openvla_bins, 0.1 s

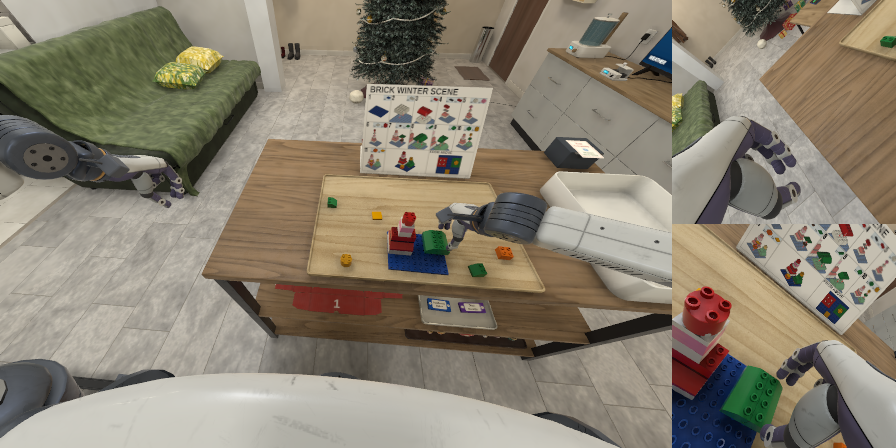R 296 30 595, 0 63 78, 11 -78 62, 53, tips 15 12 125, 23 80 126, 7 80 126, -10 40 65, -21 39 59. L -391 -62 530, 0 62 78, -26 76 -60, 16, tips 15 -31 124, 24 -62 126, 6 -62 125, -10 -40 66, -22 -39 60. Base. Head 5 51. Camera 1365, 0 -62 -78

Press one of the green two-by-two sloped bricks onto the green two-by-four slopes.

137 134 124 128 127 127 107 128 131 128 128 128 128 128 128 128 128 128 128 128 128 128 128 128 128 128 128 128 42 128 128 128 128 128 128 128 128 128 128 128 128 128 128 128 128 128 128 128 128
